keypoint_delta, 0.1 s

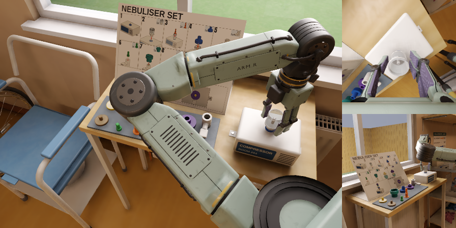R 261 536 418, 0 100 -1, 45 -1 -89, 53. Camera 647, -3 77 64, 100 4 0

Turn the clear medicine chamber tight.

R500499500496500498504500502
